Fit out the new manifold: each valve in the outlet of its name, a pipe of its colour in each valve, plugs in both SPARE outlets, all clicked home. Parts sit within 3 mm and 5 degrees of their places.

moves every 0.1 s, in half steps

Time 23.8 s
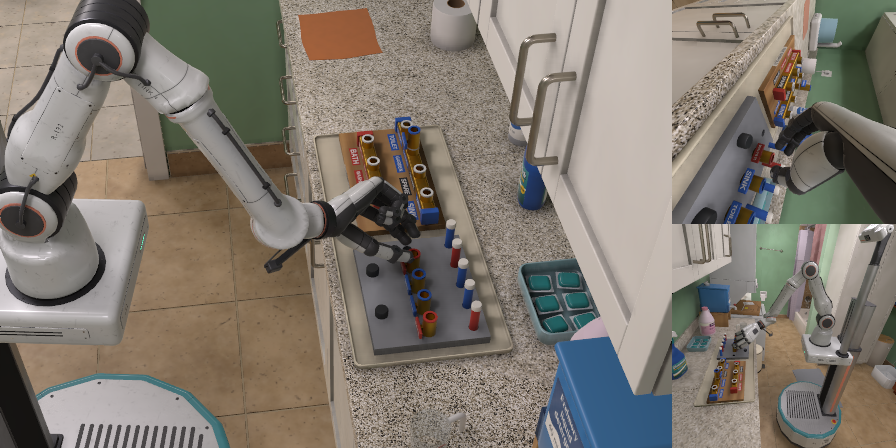C545 R531812553582556490512500599029t521541676i534592678m509592678r486557594l470556585e421684530

hold
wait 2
R502510498
R506522498t500502500i500498500m500498500
R508530498t501505499i500499500m500497499r500500499l500500499
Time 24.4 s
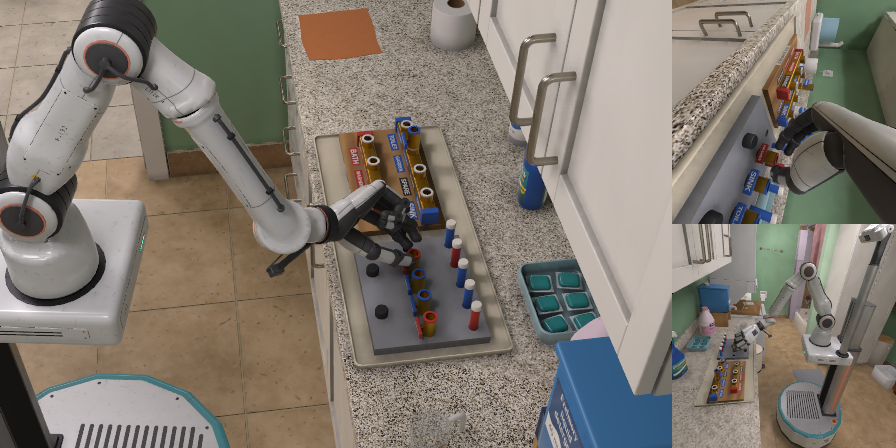C545 R532815553582556490512500599027t521542676i534591678m509591678r486557594l470556585e424686529

R508530498t500502500m500498500r499500500l501500500
R504522498t500503500i500496500m500495500
R500512500r500500501
R498504500t500503500i500496500m500495500
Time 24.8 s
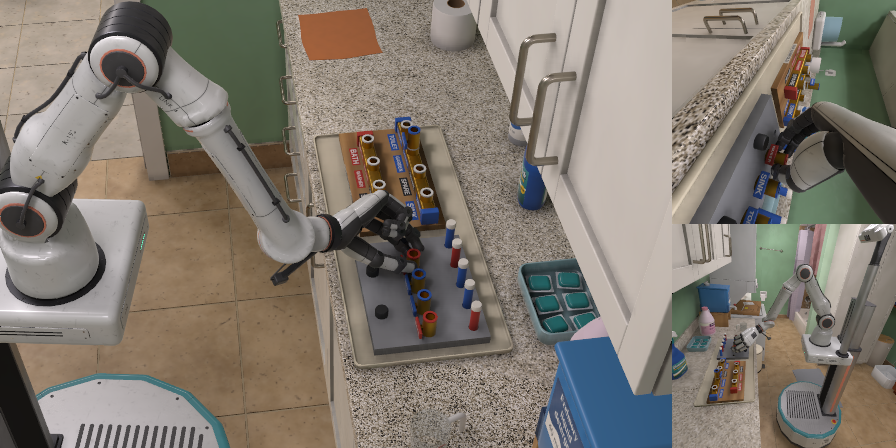C545 R533819553582556490512500599021t521545677i534587678m509587678r486557594l470556585e429689529

Rt500499500i500496500m500501500
Rt501504499i500499500m500498499
Rt502513496i499496498m500493497r500500496l500500497
R498496498t502518495i498494498m500491497
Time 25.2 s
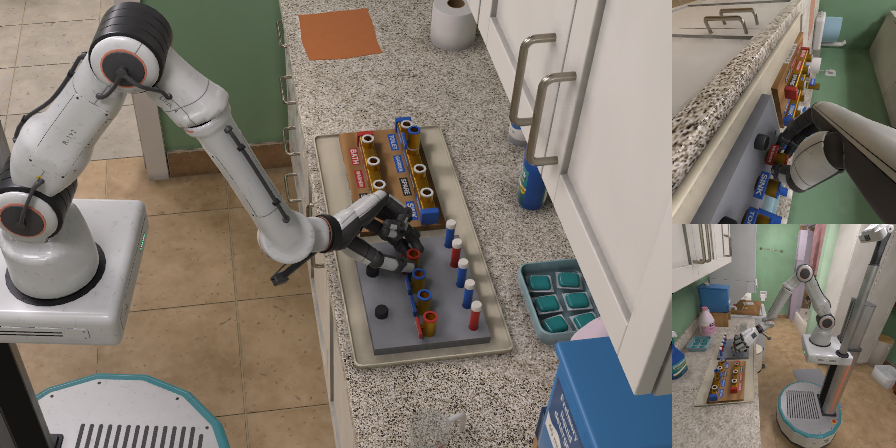C545 R533819553582556490512500599018t521546676i534586678m509586678r486557592l470556583e429689529

R498482500t502516496r500500496l501500496
R498466504i499493498r500500496l501501496
R492448526i499492497m499492496r500500496
R484440550t501515495m499491496r500501496l501501497
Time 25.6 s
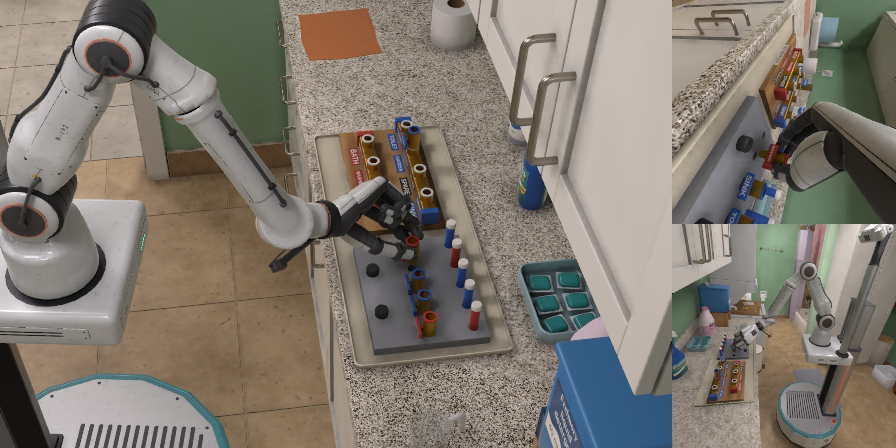C545 R532812556582556490512500599018t522547676i533586677m509585678r486557587l470557578e424686530

R478448574500502502500t501518494i499492497r500501496l500501497
R476460588t501521493i499491497m500490496r500501496l500501497
R473468594500500504500t501522493i498490497r499501496l500501497
R473470594t501521493r499501497l500501497
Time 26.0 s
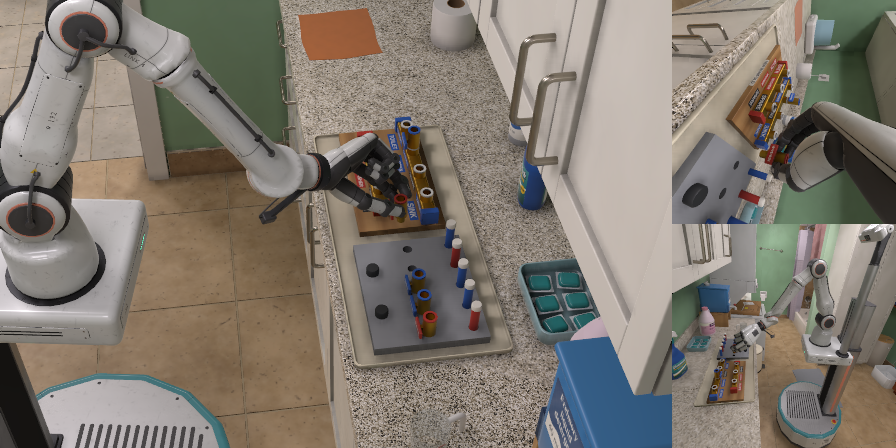C545 R527803575581558488514501599017t522547676i533586677m509585678r486558582l470558574e413680538

R474474594502500502500r499502498
R474478596502500504500
R474480596502500504500r500502498l500501499
R473484598502500502500
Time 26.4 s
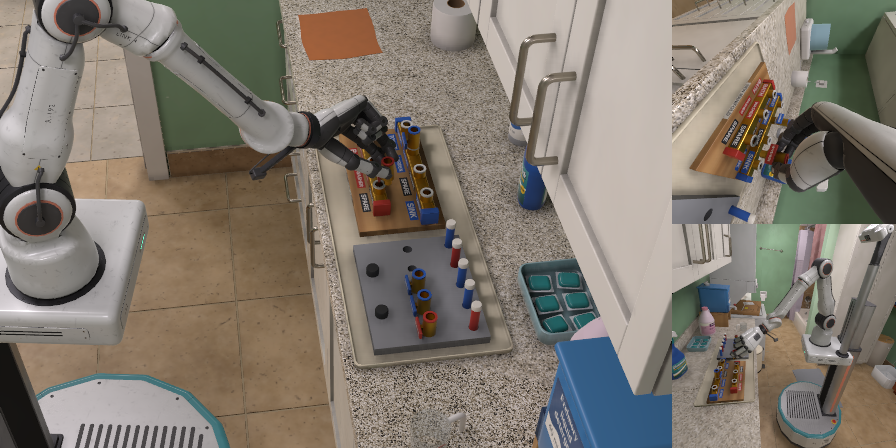C545 R522799597579560488515501599017t522547676i533586678m509585678r486560580l469560572e407679544

R474490596
R474498590502498502500
R478508570
R486516544
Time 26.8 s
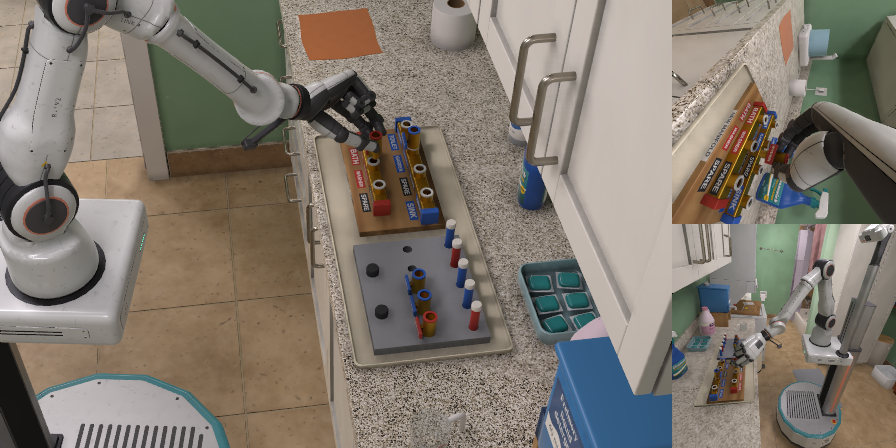C545 R517801614578562488515501599017t522547676i533586678m509585678r486561579l469560572e407680550

R494516520
R498510504
hold
hold
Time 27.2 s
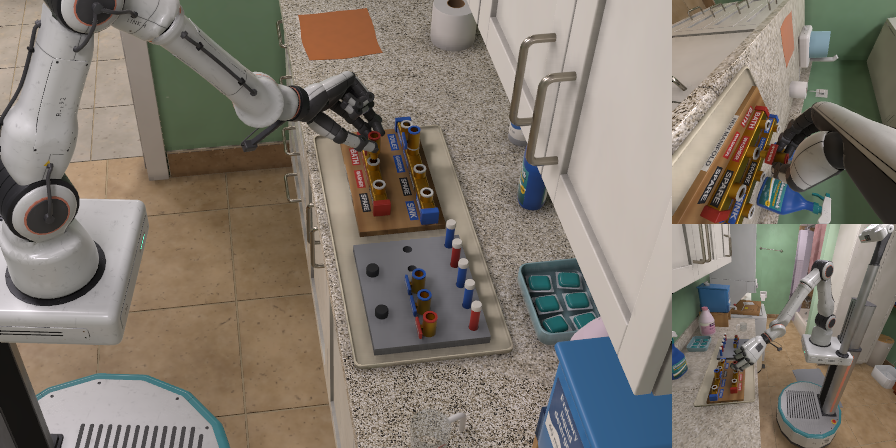C545 R517803616578561488515500599017t522547676i533586678m509585678r486561579l469560572e409681553

hold
hold
R498498496
hold
Rt500521494i499490497
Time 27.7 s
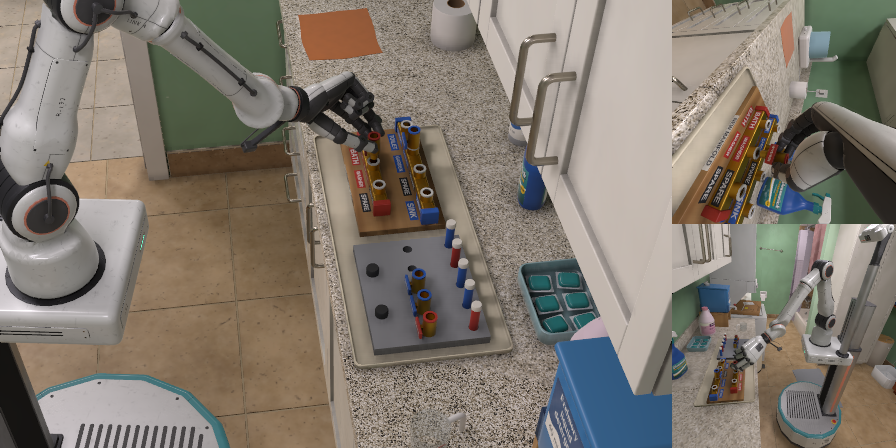C545 R517803616578561489514500599017t522547676i533586678m509585678r486561579l469560572e409681553

hold
hold
hold
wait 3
R498500496
